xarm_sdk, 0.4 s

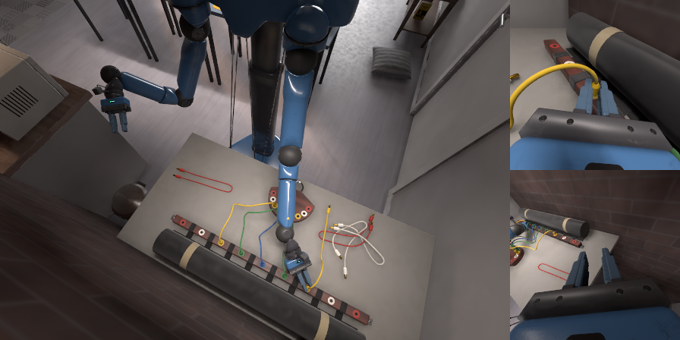R 515 -368 304, 74 52 -42, 57 -82 0, 27. L 711 562 49, 62 72 -31, 76 -65 0, 14. Base. Camera 775 378 1080, -38 -20 -90, -43 90 -1
right.set_servo_cartesian([514.8, -367.9, 304.4, -179.7, -64.9, 34.7])
right.set_gripper_position(248)
left.set_servo_cartesian([710.5, 562.4, 49.0, 179.1, -72.2, 50.0])
left.set_gripper_position(131)
base.move(0.0, 0.0, 0.0)

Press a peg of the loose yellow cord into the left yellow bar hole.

right.set_servo_cartesian([513.8, -368.4, 304.5, -179.7, -65.0, 34.7])
left.set_servo_cartesian([709.3, 562.3, 50.6, 179.2, -72.2, 50.0])
left.set_gripper_position(226)
base.move(-0.1, 0.1, 0.0)
